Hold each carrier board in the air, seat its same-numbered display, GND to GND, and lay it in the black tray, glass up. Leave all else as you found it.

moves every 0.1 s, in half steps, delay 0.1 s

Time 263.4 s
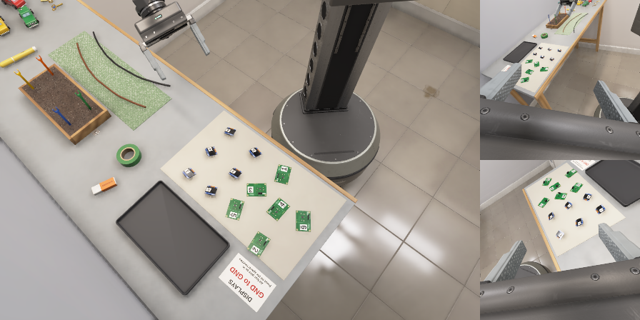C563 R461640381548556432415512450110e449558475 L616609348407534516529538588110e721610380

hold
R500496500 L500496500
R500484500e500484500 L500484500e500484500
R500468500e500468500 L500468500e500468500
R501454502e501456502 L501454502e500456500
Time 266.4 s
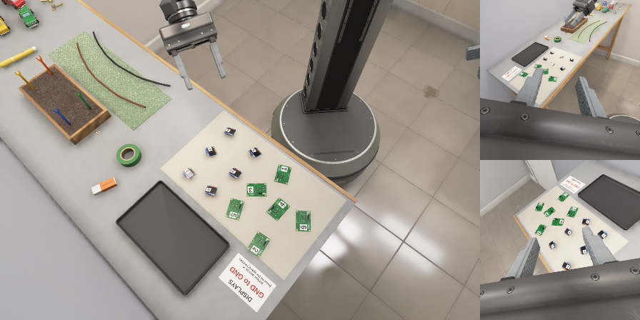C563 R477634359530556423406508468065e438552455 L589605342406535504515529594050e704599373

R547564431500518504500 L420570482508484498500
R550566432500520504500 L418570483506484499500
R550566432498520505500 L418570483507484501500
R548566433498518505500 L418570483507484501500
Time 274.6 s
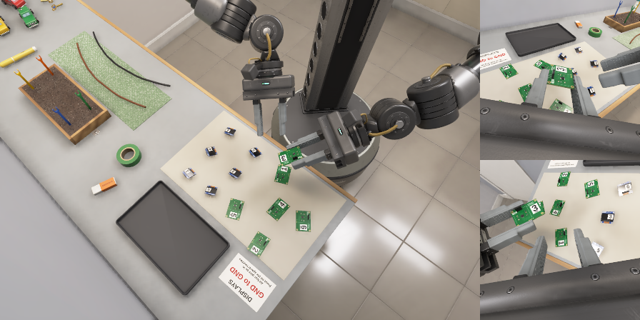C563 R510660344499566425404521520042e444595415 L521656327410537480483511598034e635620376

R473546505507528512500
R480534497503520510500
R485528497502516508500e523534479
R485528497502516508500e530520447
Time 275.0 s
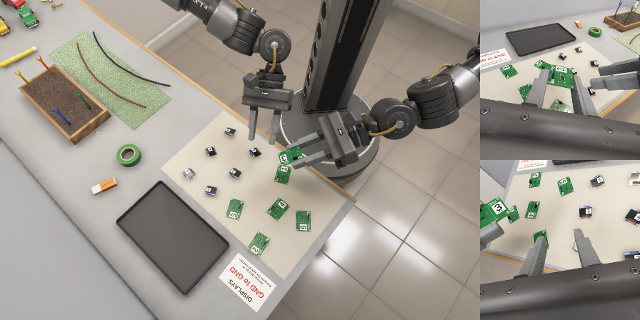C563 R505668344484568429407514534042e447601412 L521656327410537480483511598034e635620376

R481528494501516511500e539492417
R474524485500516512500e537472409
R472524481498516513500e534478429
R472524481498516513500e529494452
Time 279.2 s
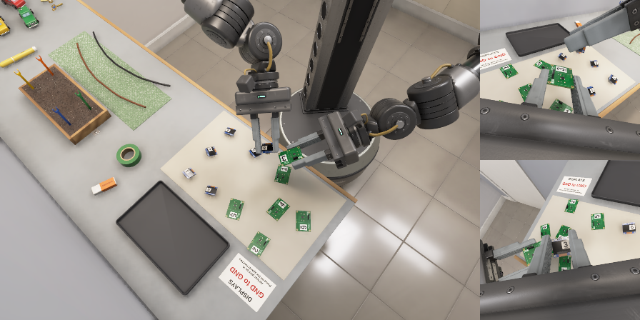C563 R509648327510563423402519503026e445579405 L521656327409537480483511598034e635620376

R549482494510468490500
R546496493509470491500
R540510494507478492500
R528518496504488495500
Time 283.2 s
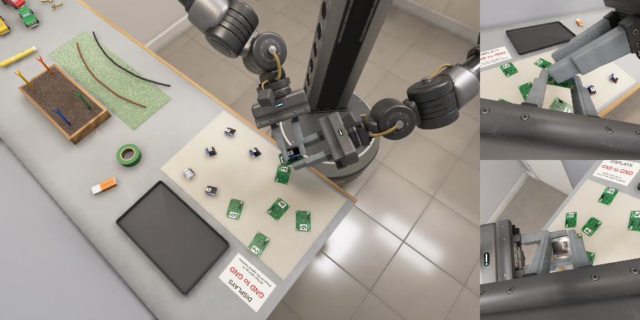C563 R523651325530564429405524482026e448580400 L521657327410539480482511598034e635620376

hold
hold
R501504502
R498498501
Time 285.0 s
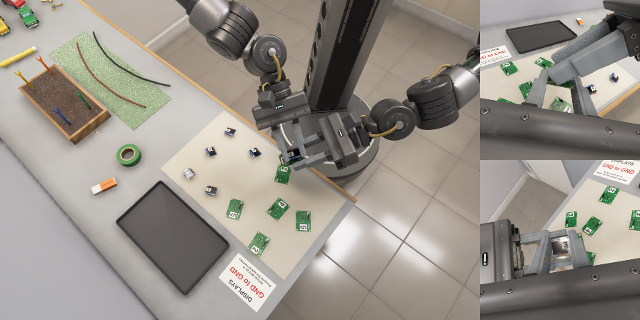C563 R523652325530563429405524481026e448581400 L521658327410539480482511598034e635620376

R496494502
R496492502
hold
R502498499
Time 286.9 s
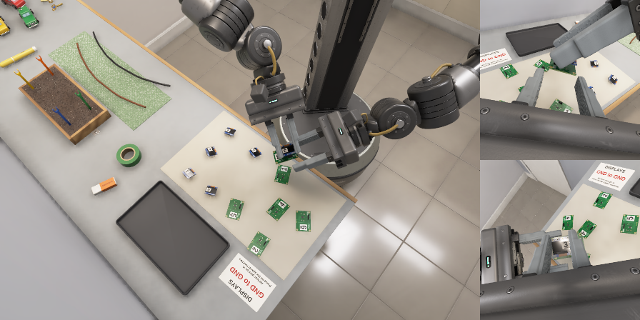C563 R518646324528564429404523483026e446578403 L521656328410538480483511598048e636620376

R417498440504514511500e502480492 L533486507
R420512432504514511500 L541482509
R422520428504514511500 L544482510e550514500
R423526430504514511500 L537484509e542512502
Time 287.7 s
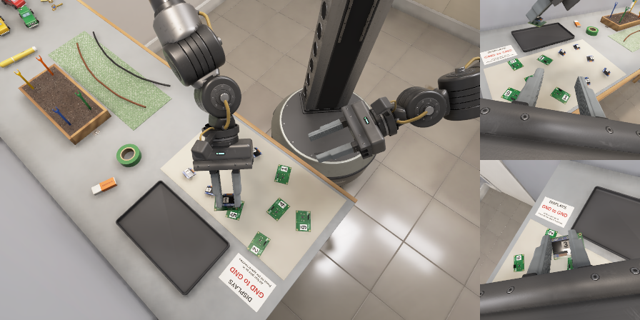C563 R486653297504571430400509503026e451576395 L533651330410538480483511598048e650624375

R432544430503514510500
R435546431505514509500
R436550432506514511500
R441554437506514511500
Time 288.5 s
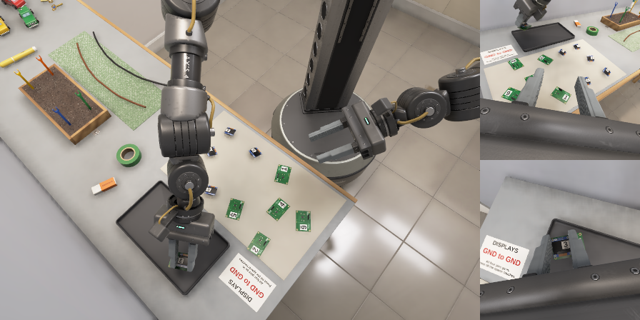C563 R461674271485575436402498520026e474590372 L533651330410538480483511598048e651624375

R496514497
hold
hold
hold
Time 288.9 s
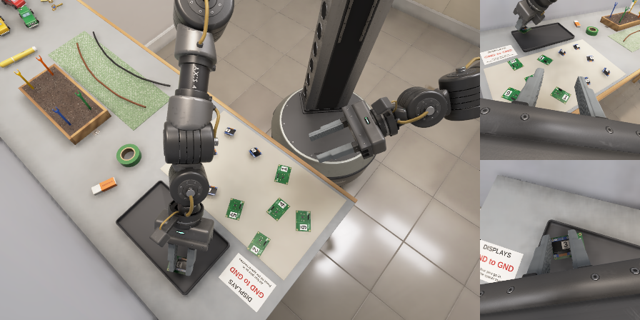C563 R460677270483575436402496521026e479594370 L533651330410538480483511598048e651624375

R500508500
R500518500
R502524499
R502526499
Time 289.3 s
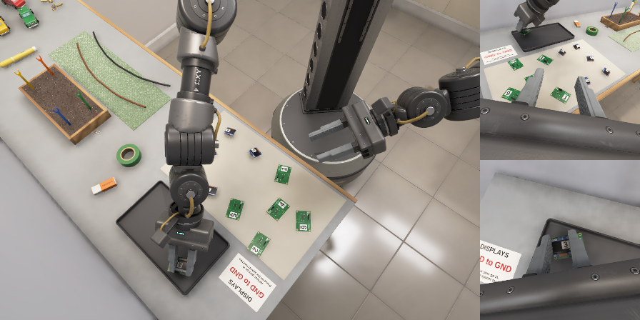C563 R460679270483575436402496521026e480595369 L533651330410538480483511598048e651624375

R500520500
R500512500500500500512
R500506500
hold
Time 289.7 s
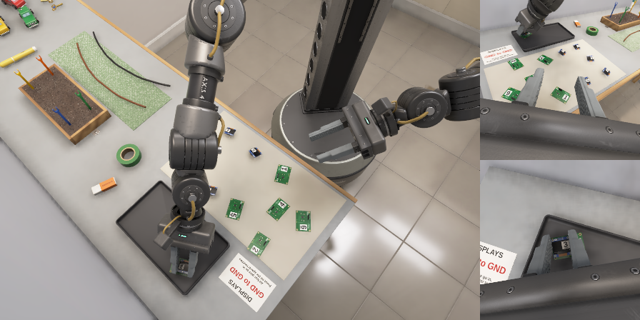C563 R460683270483575436402496521028e484600368 L533651330410538480483511598048e651624375

hold
hold
hold
R503482510500496500500
R508466519497490499500
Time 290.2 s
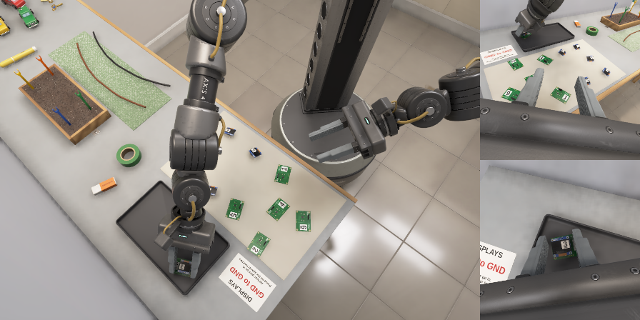C563 R460683270483575436402496521038e484600368 L533651330410538480483511598048e651624375

R512456530497478499500
R518458538497468499527
R522466540497462499500e435456544
R526476540497460499500
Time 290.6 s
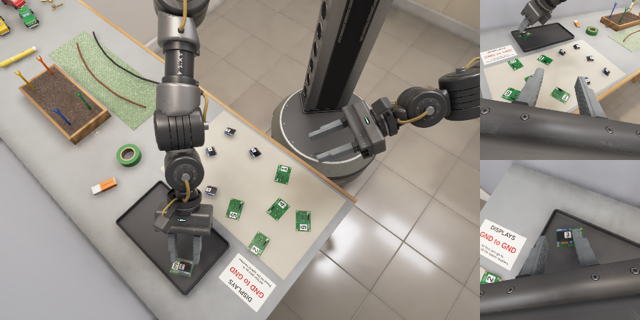C563 R464674278496574433400496501046e467589378 L533651330410538480483511598048e651624375

R527484538496458497500
R525488537496458497500
R522490536496458497500
R524492535496458497500
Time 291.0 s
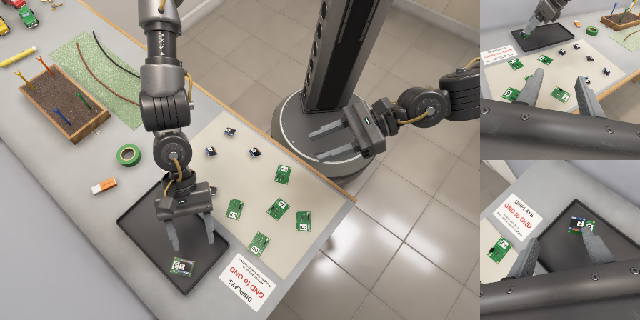C563 R469671285517572433404497473065e459585385 L533651330410538480483511598048e651624375

R524496535498458496500
R525496534498458496500
R524498532498460496500
R524500532496460497500
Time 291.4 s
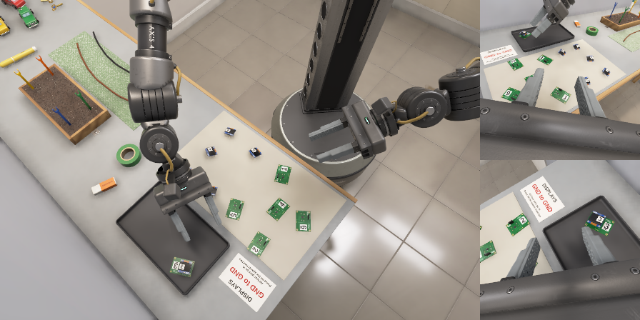C563 R473670291535571438414498449065e457585387 L533651330410538480483511598048e651624375

R523502533498460496500
R524504532498460496500
R526506531498460496500
R527508533498458496500
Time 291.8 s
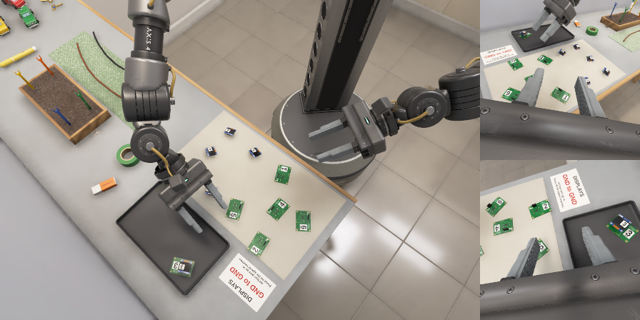C563 R478671298552569450432499427065e457585387 L533651330410538480483511598048e651624375

R526508531500458496500
R528510530500460496500
R531516528498462496500
R530522527499464498500
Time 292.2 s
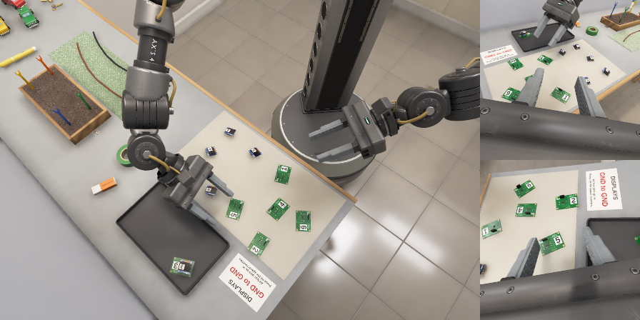C563 R483673304566567466456499410065e461588383 L533651330410538480483511598048e651624375

R527526520501470497500
R523526513501480497500
R515518506
hold
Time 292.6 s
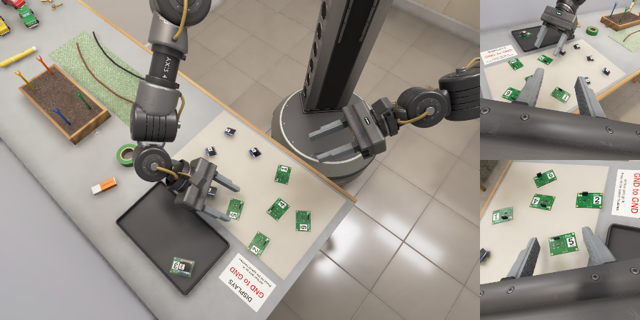C563 R489678308573566479473500404065e468595379 L533651330410538480483511598048e651624375

R500498500500500500500
hold
R500500500
hold
R502504499
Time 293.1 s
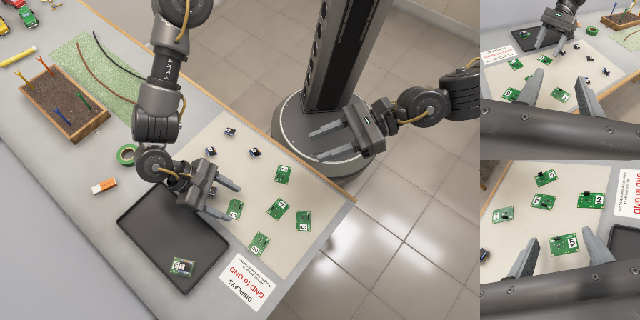C563 R489678308573566480473500404065e468596379 L533651330410538480483511598048e651624375

R504510500
R509520500
R510528497
R510528497
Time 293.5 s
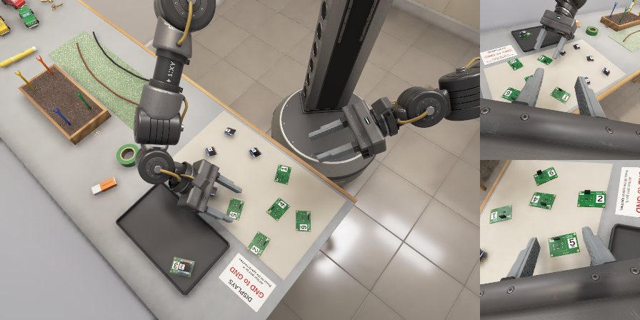C563 R490681308573566480473500404065e471600378 L533651330410538480483511598048e651624375

R506520499
R502510499
R500504500
hold
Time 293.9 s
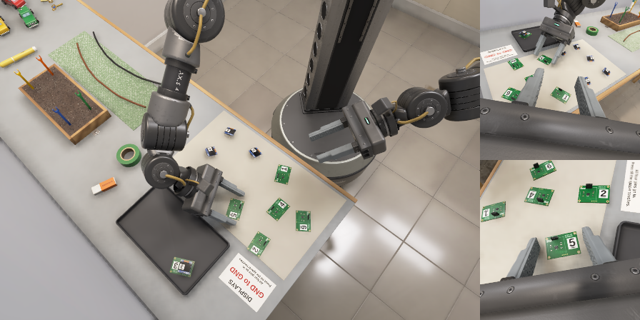C563 R491685307573566480473500404065e473603377 L533651330410538480483511598048e651624375

hold
R500500500500500500460
R500500500500500500460
R500500500500500500460
R500500500500500500460
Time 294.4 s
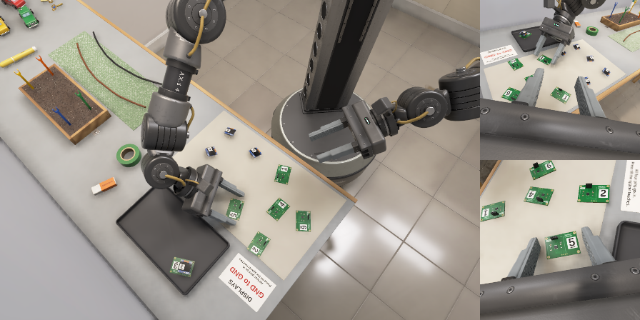C563 R491685307573565480473500404056e473603377 L533651330410538480483511598048e651624375

R501500502500500500490
R503500501500500500490
R503490501500500500490 L503500496500498500500
R504472500500502500500 L507500492500494500500
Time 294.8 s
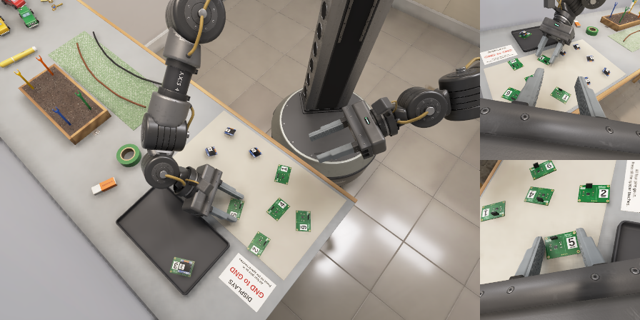C563 R491685307573565479473500404049e473603378 L533651330410538480483511598048e651624375

R513450502502508499500 L515500482500488500500
R530430509505518497500 L523500471498480501500
R543422516508528493500 L526502463499476503500
R553424519509534491500 L524504457497474504500
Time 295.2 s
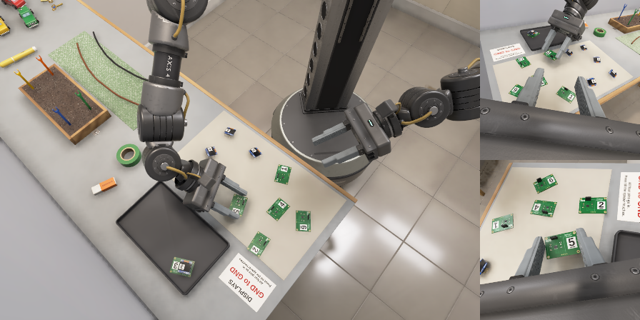C563 R494676308572565476467502406049e465591380 L536651327412537472475511596048e653626376

R560436518508536489500 L518506458496476502503
R563444516507536487500 L504508466498482501500
R562452514507536487500 L497506477500490500500
R562458514505538488500
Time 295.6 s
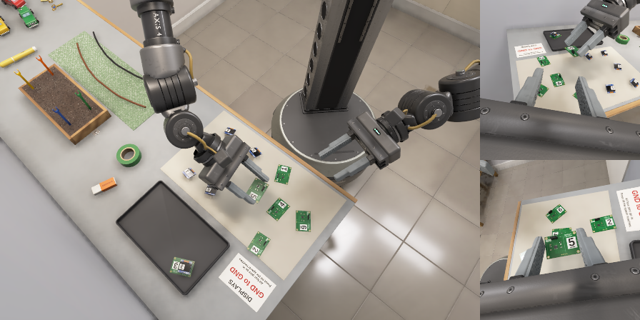C563 R505663311568562461444509417049e453579391 L539653319416536458460512591051e653628378

R564462513504538486500 L499500498
R566466512504538486500
R566472508502538487500
R565478503502536487500
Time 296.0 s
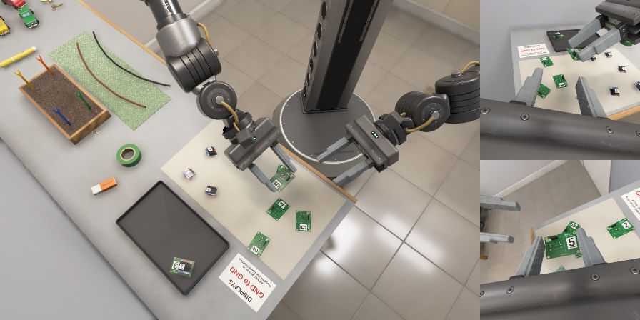C563 R518655314561558446425518436049e449579397 L539653317417536457458512590051e652628378

R563486498500532488500
R552496490501524493500
R536504487500514496500
R518504490
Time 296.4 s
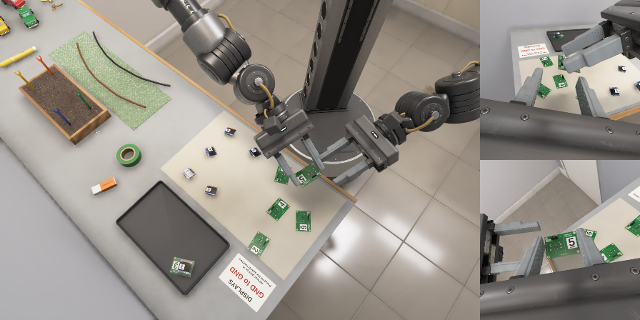C563 R531652313551554433415525454049e452582393 L539653317417536457458512590051e651628378

hold
R498500501500500500500
hold
R501500502 L500500500
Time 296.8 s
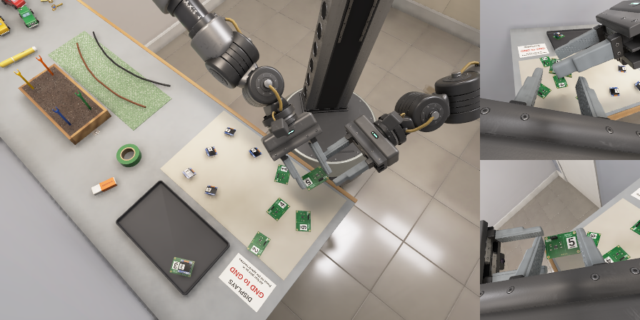C563 R533652312550554432414526456049e453583392 L539653317417536457458512590051e651628378

L495502496
L489504492
L480508488
L474512485500498500500
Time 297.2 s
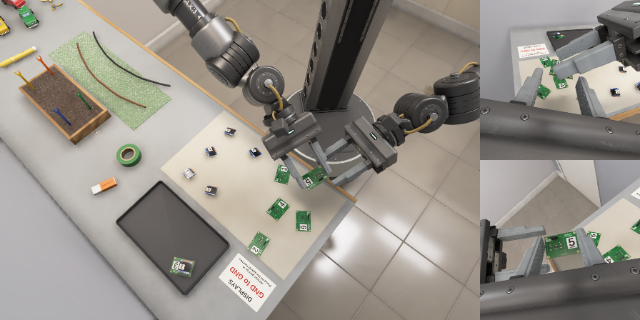C563 R533652312550554432414525456049e453583392 L538654316417536457458512590051e650628378

L474510487
L484508491
L494502497
L497500499
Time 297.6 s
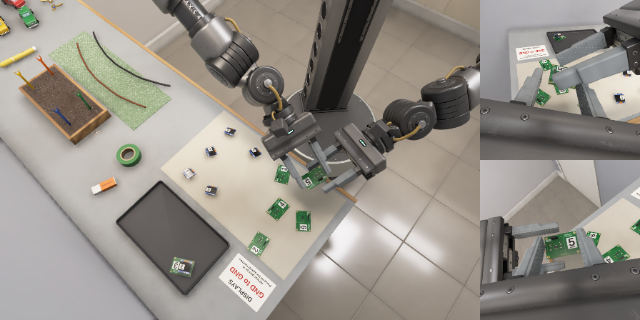C563 R533652312550554432414526456049e453583392 L533656314417536456458512590051e643626378

L500500500500500500460
L500500500500500500460
L500500500500500500460
L502498499500500500490
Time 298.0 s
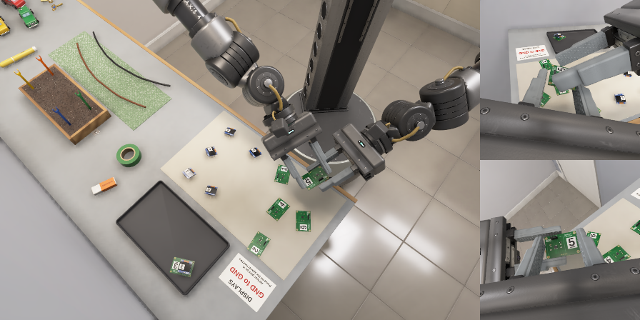C563 R533652312550554432414525456049e453583392 L532656314417536456458512590034e643626378

R501500502500500500512 L502498499500500500490
L502498499498500501490
hold
hold
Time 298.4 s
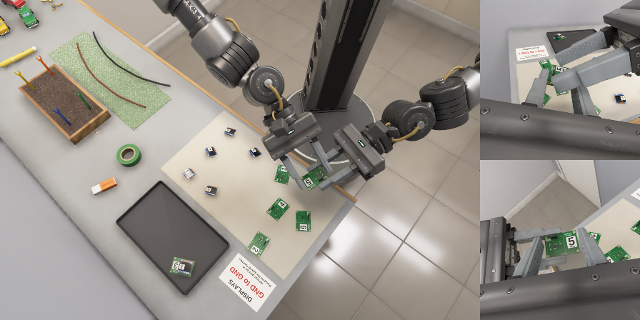C563 R533652312550554432414525456061e453583392 L533656313417535456458512590034e643626378

R500498500
R496486505
R488468511499502498481
R476450527499510498500
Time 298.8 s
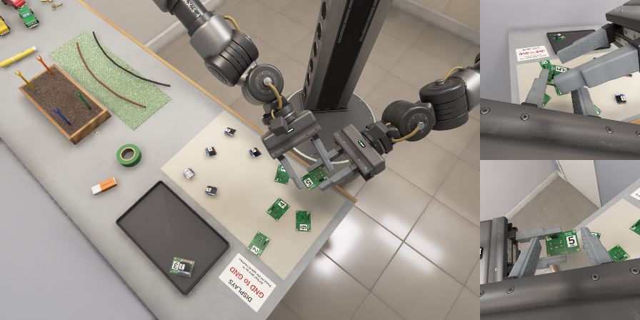C563 R532650313550553432414526457060e452582394 L533656313417535456458512590034e643626378

R470442541499522498500
R474456548501532502500
R484482545502536504500
R492504539502538504500
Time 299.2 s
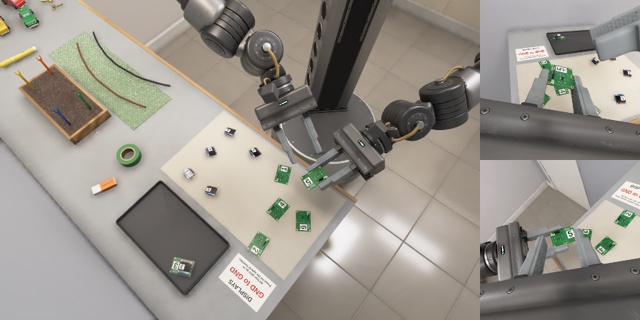C563 R526641322535554423407525474042e447579401 L532656314417535456458512590034e643626378

R494518535502542504500
R495524532503542505500
R495528532505540504500
R497524524503532505500
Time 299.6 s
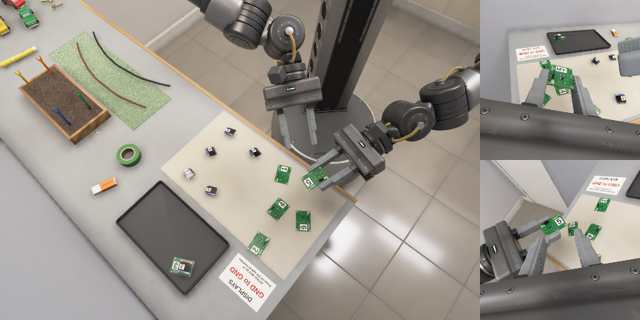C563 R525645329511556418403523502042e451585396 L532656313417535456458512590034e643626378

R500520516502522504500
R501514511501516502500e517548498
R500514509503514501500e506570519
R502516512504514503500e508582532
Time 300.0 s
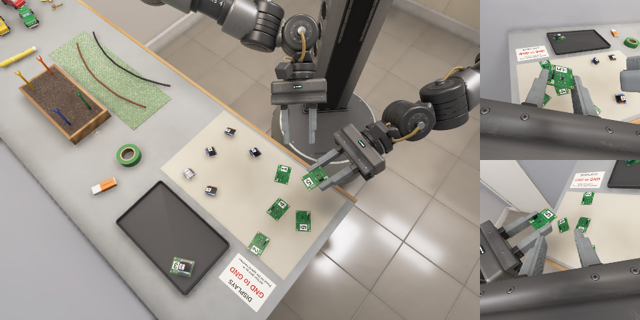C563 R525649332499558418404521516042e454595396 L533656313417535456458512590034e643626378

R494514510502516504500e513576527
R488522516502526504500e524564507
R486532521505536504500
R489540526505540504500
